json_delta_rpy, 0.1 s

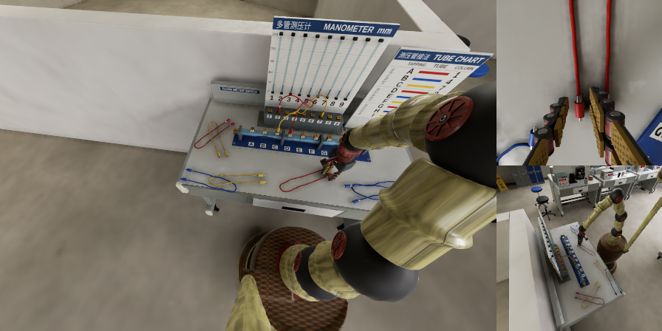R 439 -159 28, 3 -9 -100, 91 41 -1, 30. Base. Camera 43 196 747, 49 5 -87, 10 -100 0

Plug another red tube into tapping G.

{"arm": {"position": {"x": -0.5, "y": 0.4, "z": -1.5}, "grip": 0.20}}
